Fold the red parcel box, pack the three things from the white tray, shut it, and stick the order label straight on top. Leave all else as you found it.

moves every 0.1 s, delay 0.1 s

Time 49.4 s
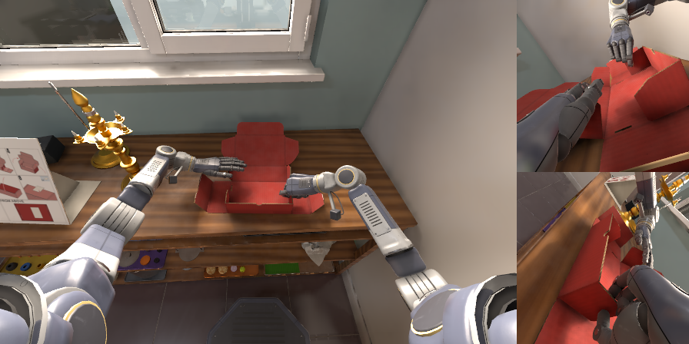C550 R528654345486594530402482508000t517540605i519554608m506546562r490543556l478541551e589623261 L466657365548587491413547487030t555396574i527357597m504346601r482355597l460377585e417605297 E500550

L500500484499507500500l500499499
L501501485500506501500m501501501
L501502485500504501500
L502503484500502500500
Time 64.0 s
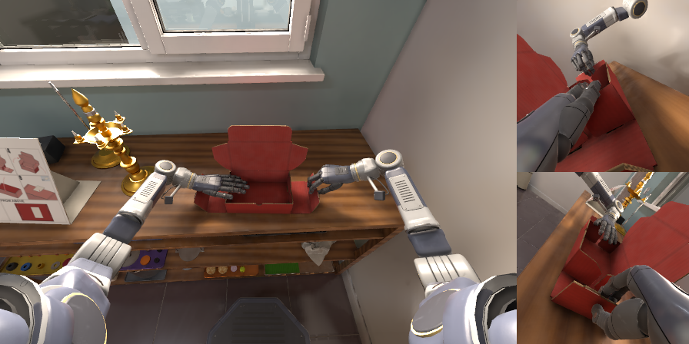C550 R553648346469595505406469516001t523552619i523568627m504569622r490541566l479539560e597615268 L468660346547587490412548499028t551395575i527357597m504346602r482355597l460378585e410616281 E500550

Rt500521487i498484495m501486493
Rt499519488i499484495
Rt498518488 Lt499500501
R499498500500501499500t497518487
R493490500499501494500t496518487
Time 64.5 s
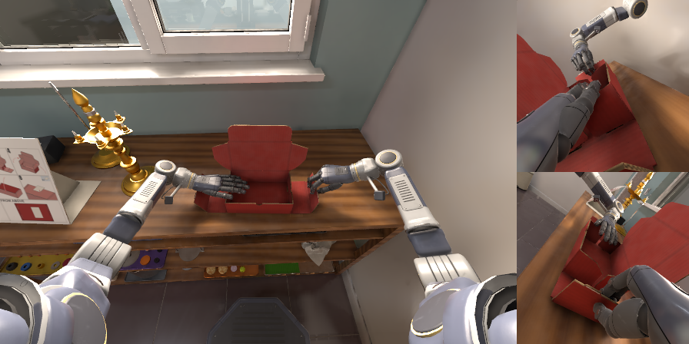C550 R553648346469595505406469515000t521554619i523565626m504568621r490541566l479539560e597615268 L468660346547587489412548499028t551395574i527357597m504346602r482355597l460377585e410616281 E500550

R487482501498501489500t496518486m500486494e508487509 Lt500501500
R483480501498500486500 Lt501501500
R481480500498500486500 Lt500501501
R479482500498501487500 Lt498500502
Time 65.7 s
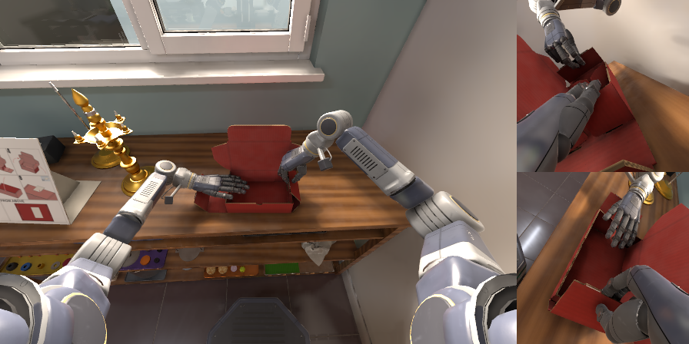C550 R528632347527596495405527516000t518553617i523562626m503567621r490541566l479539560e591592297 L468660346547587489412548499028t551395574i527357597m504346602r482355597l460377585e410616281 E500550

hold
hold
hold
R500500500500500500500t499510494i499494498m500493497
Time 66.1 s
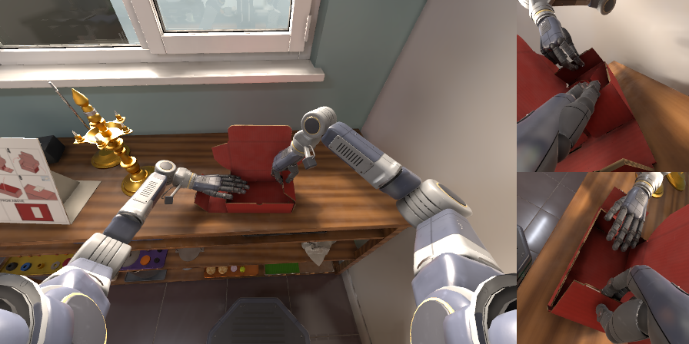C550 R526632347530595495406531516000t518553617i523562626m503567621r490541566l479539560e590592298 L468660346547587489412548498028t550395574i527357597m504346602r482355597l460377585e410616281 E500550

Rt501500500i500499500m500499500
Rt500499500i500501500m500501500
Rt500498500i500503500m500502500
Rt499497500i500504500m500504500
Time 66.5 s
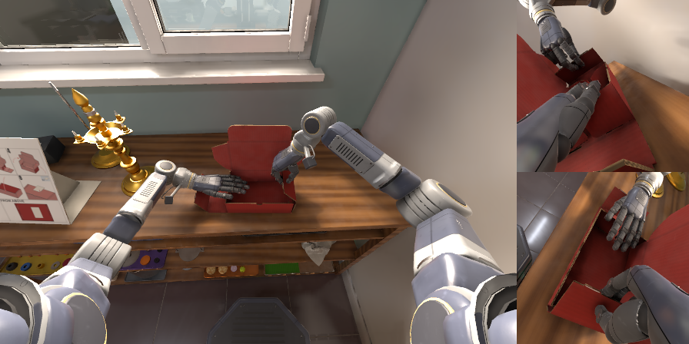C550 R526632347531595495406531516001t518550618i523564626m503568621r490541566l479539560e590592298 L468660346547587489412548498028t550395574i527357597m504346602r482355597l460377585e410616281 E500550

Rt498485503i500509499m500510501
Rt498472505i501510499m502513503
Rt498467505
Rt499472502i501503500m502503502
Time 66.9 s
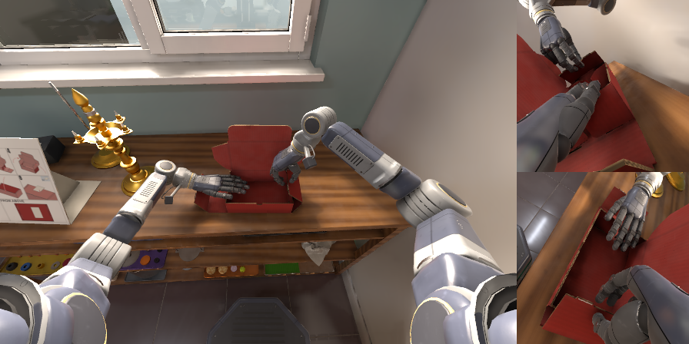C550 R526632347531595495406531516033t516529622i523574625m504580624r490541566l479539560e590592298 L468660346547587489412548498028t550395574i527357597m504346602r482355597l460377585e410616281 E500550

Rt499489501m501498501
Rt500503501m501495501
Rt500508500m501494500
R507495499501500504500t500507500
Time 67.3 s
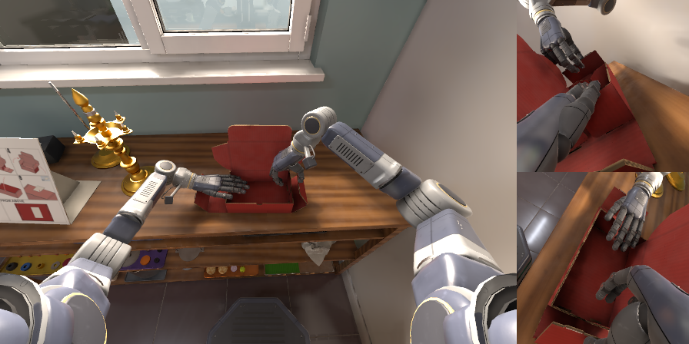C550 R526632347531595495406531516048t515514624i524575625m506578625r490541566l479539560e590592298 L468660346547587489412548498028t550395574i527357597m504346602r482355597l460377585e410616281 E500550

R520486497502499512500t500505500m500498500
R529482496502499517500t500502500
R531485496503500518500
R531493497503501518500 Ll500502503
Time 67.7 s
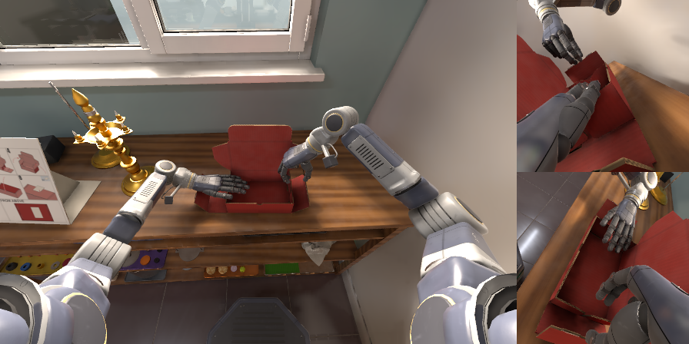C550 R533627346516599498403516516041t515519624i524575625m506575625r490541566l479539560e597596290 L468660346547587489412548499028t550395574i527357597m504346602r482355597l460377585e410616280 E500550

R531502498503501518500e512521467
R531507499503502518500e507521468
R531509499503503518500e502521471 Ll499502503
R529512498503502518500
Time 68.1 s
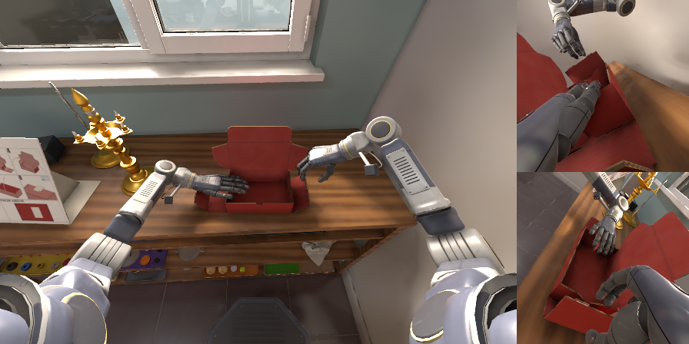C550 R547627345484599504403483519041t515519624i524575625m506575625r490541566l479539560e602608271 L468660346547587490412548499029t550395575i527357597m504346602r482355597l461376584e410616281 E500550

R527514498503502518500 Ll498503504
R522517499503502517500 Lt499500501l498504504
R516522499503502517500
R510527499503502518500 Ll498502502
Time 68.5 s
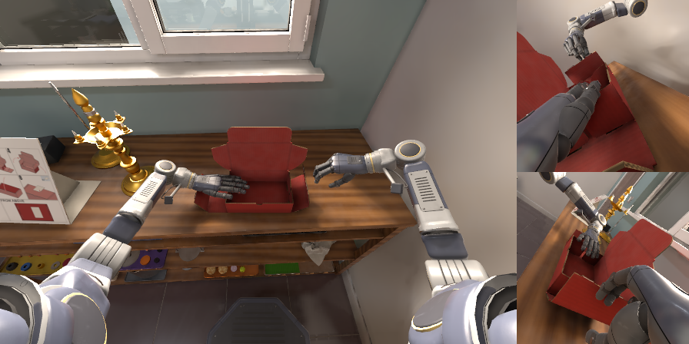C550 R556633345461591510411459520041t515519624i524575625m506575625r490541566l479539560e599614265 L468660346547587490412548499028t550395574i527357597m504346602r482355597l461377585e410616281 E500550

R505530499504502518500 Ll498503503
R500527499504502517500 Ll498503503
R494520500504501517500
R488512500504499517500
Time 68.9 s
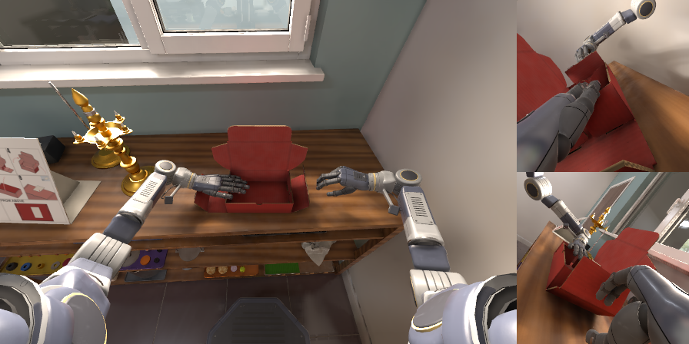C550 R558644345437576517426435520041t515519624i524575625m506575625r490541566l479539560e592621262 L468660346547587489412548499028t550395574i527357597m504346602r482355597l460378586e410616281 E500550

R484507500504499517500
R480502501504498516500
R477496502504497515500e491501511
R474492501502497509500e493501506 Ll499502502
